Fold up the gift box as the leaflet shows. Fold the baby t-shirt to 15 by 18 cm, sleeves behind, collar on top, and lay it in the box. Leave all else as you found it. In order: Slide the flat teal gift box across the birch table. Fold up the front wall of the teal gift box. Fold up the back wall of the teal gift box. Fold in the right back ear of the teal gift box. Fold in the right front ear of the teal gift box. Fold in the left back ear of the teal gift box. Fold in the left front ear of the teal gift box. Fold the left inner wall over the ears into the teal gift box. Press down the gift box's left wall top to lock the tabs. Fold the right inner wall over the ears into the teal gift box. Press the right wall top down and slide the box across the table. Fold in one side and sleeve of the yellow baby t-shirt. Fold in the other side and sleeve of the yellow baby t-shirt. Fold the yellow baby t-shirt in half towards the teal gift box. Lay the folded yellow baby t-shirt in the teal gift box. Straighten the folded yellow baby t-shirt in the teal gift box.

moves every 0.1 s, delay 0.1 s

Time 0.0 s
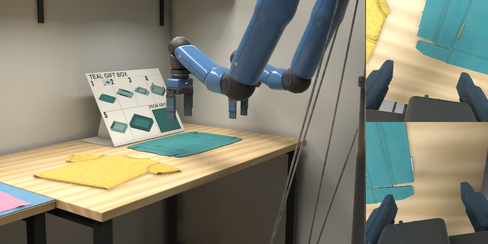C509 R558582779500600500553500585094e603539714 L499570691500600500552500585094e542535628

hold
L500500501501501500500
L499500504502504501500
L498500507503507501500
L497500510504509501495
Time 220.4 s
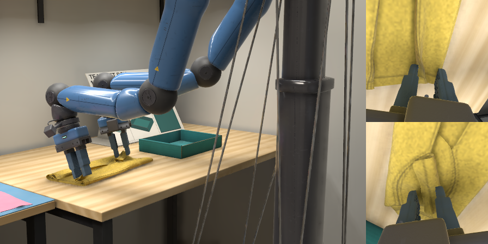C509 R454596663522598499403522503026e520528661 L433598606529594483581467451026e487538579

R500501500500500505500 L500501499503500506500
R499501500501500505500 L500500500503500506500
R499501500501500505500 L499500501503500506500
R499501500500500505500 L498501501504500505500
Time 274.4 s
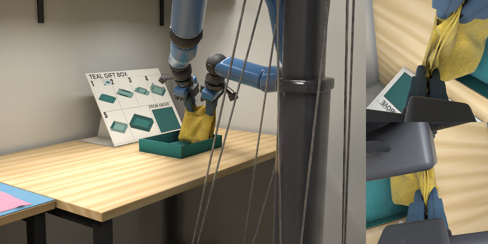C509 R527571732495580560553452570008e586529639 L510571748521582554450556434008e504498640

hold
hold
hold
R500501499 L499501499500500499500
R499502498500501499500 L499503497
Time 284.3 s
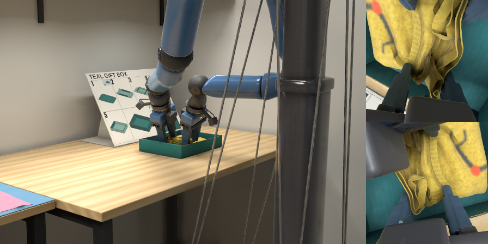C509 R508594706487590542559472576045e588531650 L489595720516591539445541427044e497513624

R500500500500500500497
hold
R500500500500500500508
hold
hold
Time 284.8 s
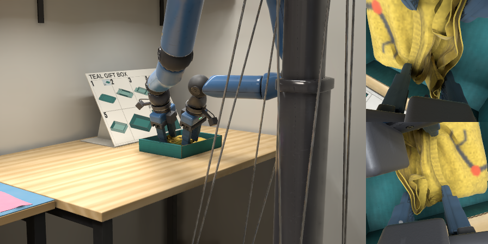C509 R508594706487590542559472576042e588531650 L489595720516591539445541427044e497513624

hold
R499496498499500501500 L500498499499500500500
R497492496498500501500 L500495498498500501500
R497491495498500501503 L499493498
R498492496498500502500 L498492497499500501500
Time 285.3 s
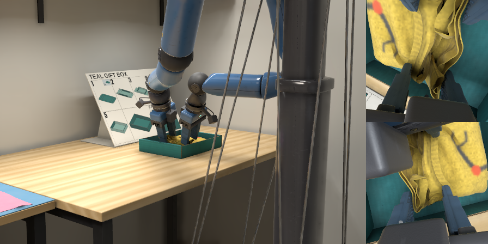C509 R507592705486590541559474576046e589530650 L489593719515591538444539427044e497514624

R498492497 L496492496499500501500
R499492498498500501500 L496491495
R499492499498500501500 L497490495
R499492499498500501500 L497489495499500500505
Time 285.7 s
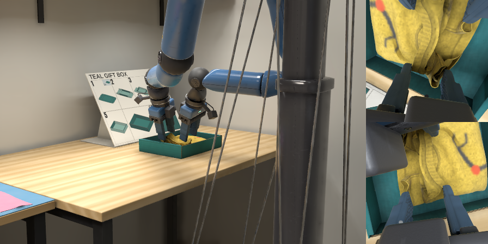C509 R506588704484591538560478577046e589530650 L487590717514592537444538426044e497516621

R500492499498499501503 L495488494499499500500
R501492500498497501505 L493487493500497499509
R502492502497495500500 L491486491499495498500
R503491502496494499507 L490484490498493497512
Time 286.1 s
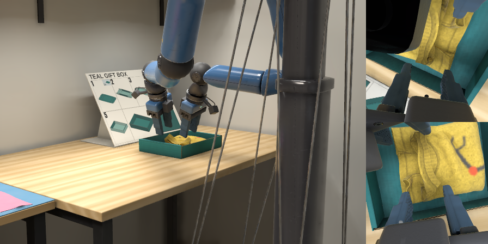C509 R507585704482592535557481580046e589530649 L485584714514592536447538424050e497518617

R503492503496493499500 L489483489498491496500
R503493504497491499500 L489484487498489496504
R504494504497490498500 L489484486499489496500
R504495503498490498505 L490486486499489496503
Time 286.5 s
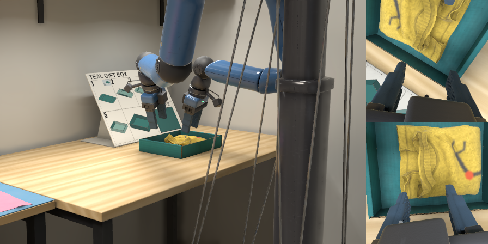C509 R508582705480594527547485587053e588530647 L480577709514592536461539416060e496521612

R503496504498490498500 L490486486498489495500
R502497505498489497500 L491487485498489495503
R501497506499488496500 L491488484498488496500
R501498507499487496505 L490489483498487495504
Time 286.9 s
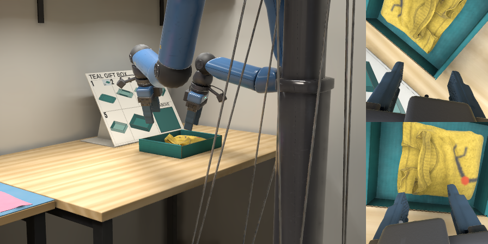C509 R509580707480596520531486594058e584531646 L476571703514592537479539410066e495524607

R500499508499486496500 L491488483499486495500
R499498509499485496500 L491489481499485495503
R499498508499485496500 L491489481498485495500
R499499508499484496505 L492490482498485494503
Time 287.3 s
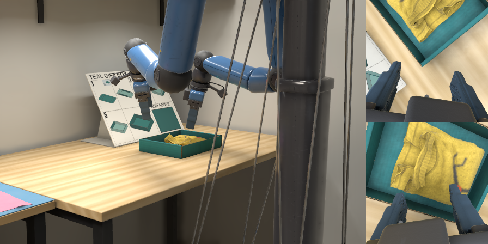C509 R509579711481597514508487599063e579532648 L472565694513592538502538407073e495526601

R499499508499484496500 L492491482498485494500
R498499508499485496500 L493492482498485495504
R499499508499485496500 L493492484498486495500
R499499507499485497503 L494493485498487495500
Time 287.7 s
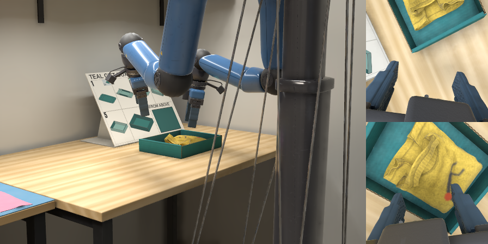C509 R508579714485598509483489598068e574533652 L468561686512592538527534410080e496528596

R499500506500486498500 L495494485498487495500
R499500506500486498500 L496495486498487495504
R499500506499486498500 L496495486498488494500
R500501505499486498503 L496495486498489494503
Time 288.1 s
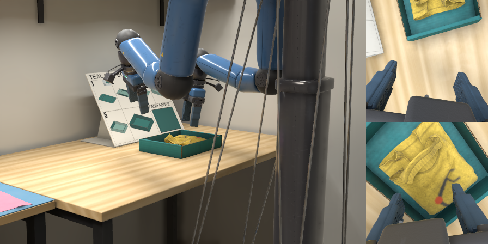C509 R508579717487599505461491592071e570534656 L466559680511592538547529417084e496530592

R499501505499487499500 L497495486498488495500
R499501505499487499500 L498495487498488495500
R500501504500487498500 L499496487498489495500
R500502504500487499503 L499496487498489495504
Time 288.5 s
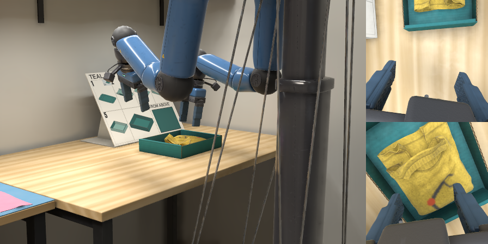C509 R508580719488599500443493582074e567534659 L465557674512592538564522426087e497530589

R499503504499487499500 L500497487498489495500
R499502504499487499500 L500497488497489494503
R499502504500487499500 L500498489498490494500
R499503504500488500500 L501499490498491495500
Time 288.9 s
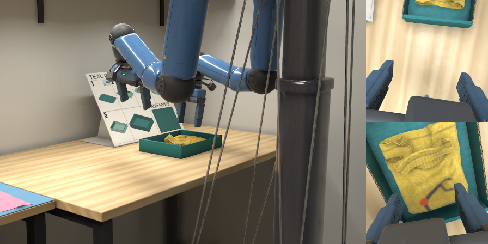C509 R507581721490599497427495568077e564534662 L464555668513592537577514437094e498531586

R499501502500492500500 L501499493498494497500
hold
L500500500500500500500
R500500500
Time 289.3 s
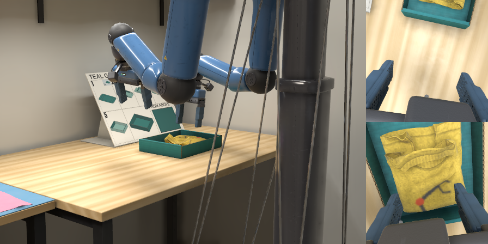C509 R507581722491599496421495561077e563534663 L465555666514592536582510443094e498531584

R500501500
R499506500
R497512499500500499500
R497514499
R497513499500500499497
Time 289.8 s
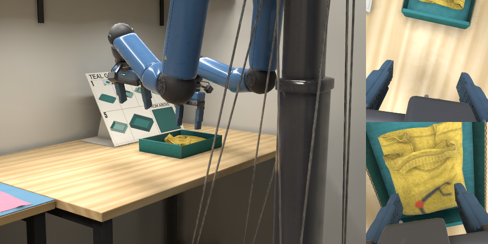C509 R506584722491600496421496561077e563534664 L465555666514592536581510443094e498531584

R497512498500500499497
R497511498
R498510497501500499500
R498509497
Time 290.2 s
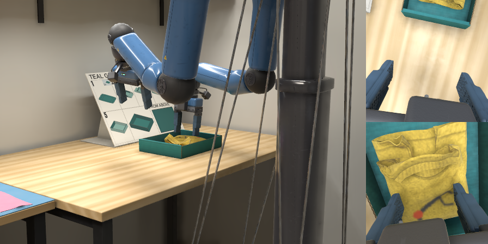C509 R505590721493600496421497561074e563533664 L465555666514592536581510443094e498531584

R498508497
R498507497
R498507496501500499500
R497505496
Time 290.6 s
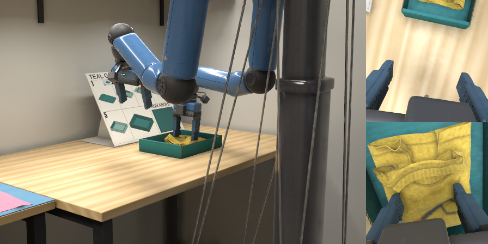C509 R504594720494600497421497561074e563533664 L465555666514592536581510443094e498531584

R496503495
R496502494
R495501493
R495501493501500500500
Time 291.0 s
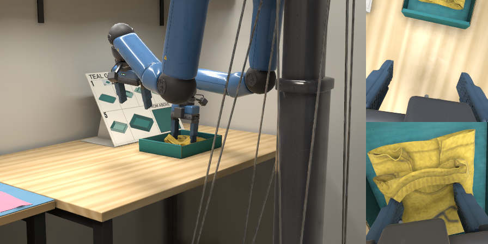C509 R502596718494600498421497561074e563534663 L465555666514592536581510443094e498531584

R494501493
R493500492
R494500492
R494501492500500499500
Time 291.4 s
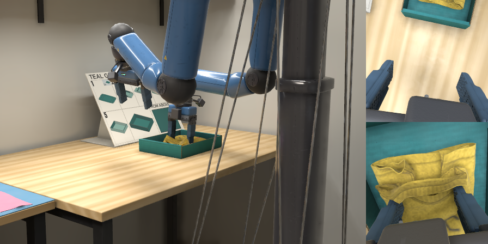C509 R500596714495600499421496561074e563534663 L465555666514592536581510443094e498531584

R494501493
R494501493501500500500
R495501493501500500500
R495500493501500499500
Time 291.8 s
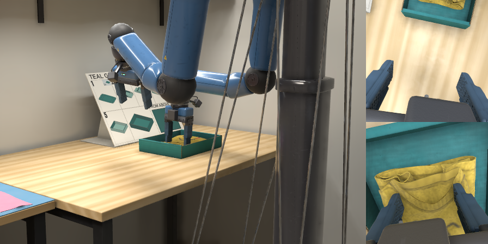C509 R497597711496600500421497561074e563534662 L465555666514592536581510443094e498531584

R495500493
R495501493501500499500
R495501494
R495500494
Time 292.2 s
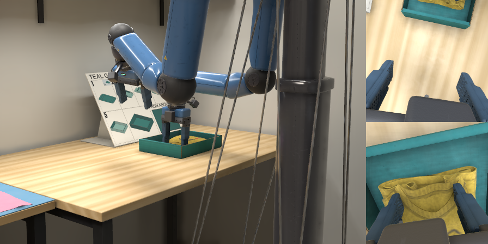C509 R495597708497600501421497561074e563534662 L465555666514592536581510443094e498531584

R495501494501500500500
R496501494501500499500
R496501493501500499500
R495501494
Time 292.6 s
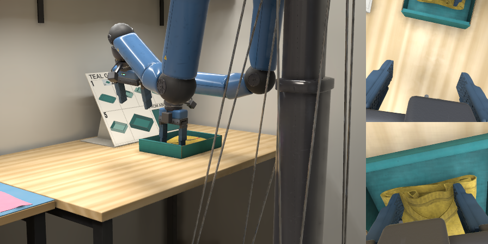C509 R493597705498600503421497561074e562534662 L465555666514592536581510443094e498531584

R496501494
R496501495501500499500
R496501495
R496501494
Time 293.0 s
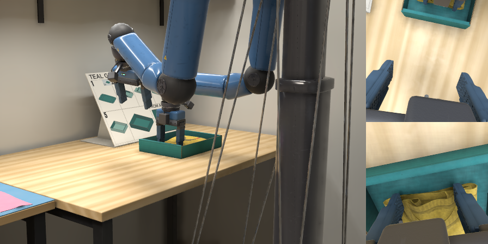C509 R491598703499600504421497561074e561533662 L465555666514592536581510443094e498531584

hold
R499500499
hold
hold
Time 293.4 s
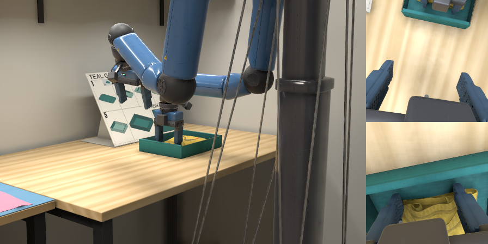C509 R490598701499600504421497561074e561533662 L465555666514592536581510443094e498531584

hold
R501493500501500500497
R501487501501500500496
R501485501500501500500
R502486502
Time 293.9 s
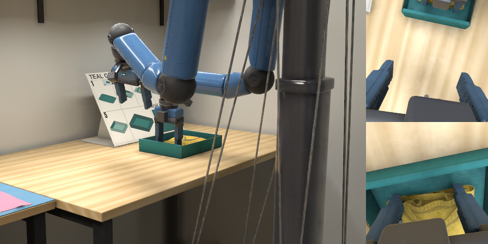C509 R490595701499600505421496561071e561533662 L465555666514592536581510443094e498531584

R502488502500502500500
R502490502500503500497
R502491503500504500500
R503492504500505500496
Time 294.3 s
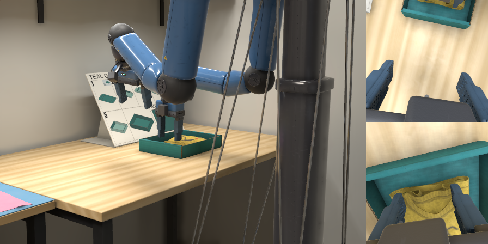C509 R491590702499600505423496564067e562533662 L465555666514592536581510443094e498531584

R503492504500508500500
R503492504500511500497
R503493505500513500500
R504494506500514501497
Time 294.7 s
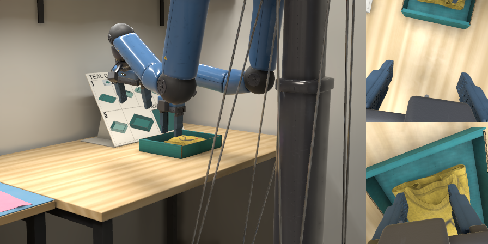C509 R492586704500600505433496574060e562533662 L465555666514592536581510443094e498531584

R505494506500515501500
R505494506499516501496
R505495506500517501500
R504496506500517500497
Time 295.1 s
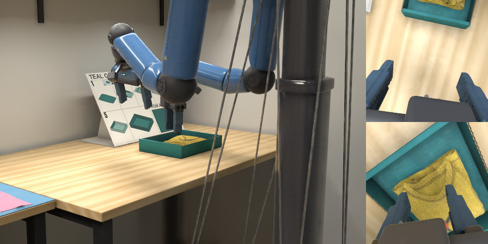C509 R494583707499600504453496588053e562533662 L465555666514592536581510443094e498531584

R504498505500516500500
R504499505500515501500
R505499505500515501500
R504499505500514500495
